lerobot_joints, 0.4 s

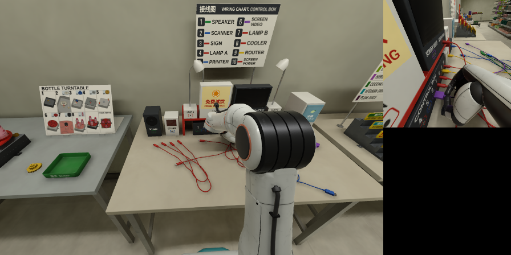R joints -2 19 106 -73 49 140, 727 -107 32, 59 3 -80, -9 -99 -11, 0, tips 23 55 154, 27 75 157, 9 62 97, -14 59 86, -30 57 78. Torso joints 341. Base. Head -3 37. Camera 27 152 622, 80 -4 -60, -5 -100 0
{"j1.pos": -2.1, "j2.pos": 19.3, "j3.pos": 106.4, "j4.pos": -72.8, "j5.pos": 49.4, "j6.pos": 140.2, "grip.pos": 0, "thumb_x.pos": 22.5, "thumb_y.pos": 55.2, "thumb_z.pos": 154.3, "index_x.pos": 26.6, "index_y.pos": 75.2, "index_z.pos": 156.6, "middle_x.pos": 9.1, "middle_y.pos": 62.3, "middle_z.pos": 97.0, "ring_x.pos": -14.1, "ring_y.pos": 58.9, "ring_z.pos": 86.4, "little_x.pos": -30.2, "little_y.pos": 57.3, "little_z.pos": 78.2, "t1.pos": 340.8, "forward.pos": 0.0, "left.pos": 0.0, "turn_left.pos": 0.0, "pan.pos": -2.9, "tilt.pos": 36.9}

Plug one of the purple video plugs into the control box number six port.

{"j1.pos": -2.1, "j2.pos": 20.3, "j3.pos": 104.8, "j4.pos": -72.4, "j5.pos": 49.6, "j6.pos": 139.3, "grip.pos": 0, "thumb_x.pos": 26.3, "thumb_y.pos": 69.3, "thumb_z.pos": 148.3, "index_x.pos": 29.4, "index_y.pos": 62.2, "index_z.pos": 149.5, "middle_x.pos": 9.3, "middle_y.pos": 62.2, "middle_z.pos": 94.7, "ring_x.pos": -14.1, "ring_y.pos": 58.9, "ring_z.pos": 84.4, "little_x.pos": -30.3, "little_y.pos": 57.3, "little_z.pos": 77.2, "t1.pos": 340.8, "forward.pos": 0.1, "left.pos": 0.0, "turn_left.pos": 0.0, "pan.pos": -2.9, "tilt.pos": 36.9}
